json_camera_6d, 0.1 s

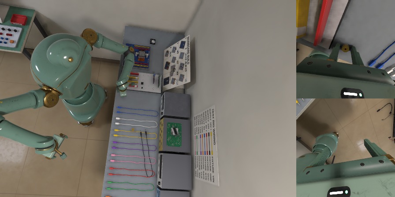R -511 280 995, -14 31 94, -40 85 -34, 110. L -212 -42 1422, -14 31 94, 19 94 -28, 36. Base. Camera 1371, 14 -31 -94
{"right": {"position": [-0.511, 0.280, 0.995], "rotation": [0.907, 0.422, 0.000, -0.397, 0.853, -0.340], "gripper": 0.110}, "left": {"position": [-0.212, -0.042, 1.422], "rotation": [0.972, -0.138, 0.189, 0.188, 0.942, -0.279], "gripper": 0.036}, "base": [0.000, 0.000, 0.000]}

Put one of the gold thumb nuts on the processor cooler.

{"right": {"position": [-0.511, 0.280, 0.995], "rotation": [0.907, 0.422, 0.000, -0.397, 0.853, -0.340], "gripper": 0.110}, "left": {"position": [-0.212, -0.042, 1.422], "rotation": [0.972, -0.138, 0.189, 0.188, 0.942, -0.279], "gripper": 0.010}, "base": [0.000, 0.000, 0.000]}
